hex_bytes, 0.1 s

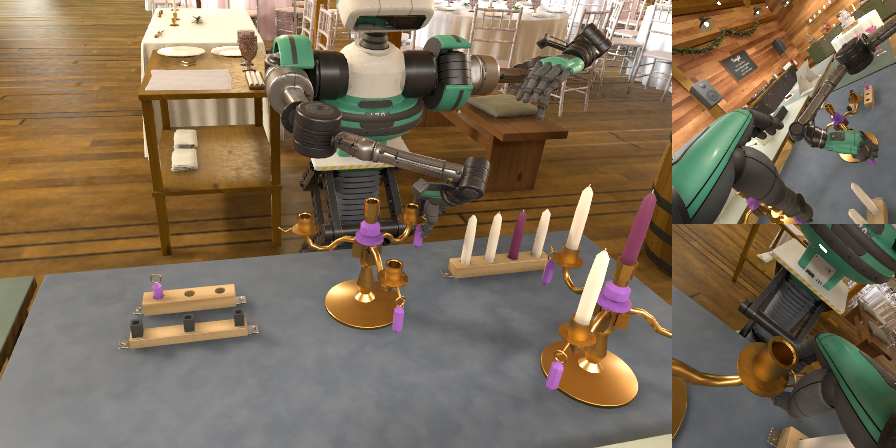R 216 594 1059, -10 99 11, -31 -13 94, 9, tips 14 34 124, 24 59 126, 6 56 125, -10 43 56, -22 42 51. L 431 323 1129, -37 87 -34, 63 50 59, 96, tips 15 12 123, 21 -106 124, 4 -106 125, -13 -107 122, -28 -104 102. Base. Camera 716, 2 49 87, 100 -4 0

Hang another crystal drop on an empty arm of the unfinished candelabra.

8007FE806800800800E588007F180D80180E7F480080D80C800800800800800800800800800800800800000800800800800800800800800800800800800800800800800800800
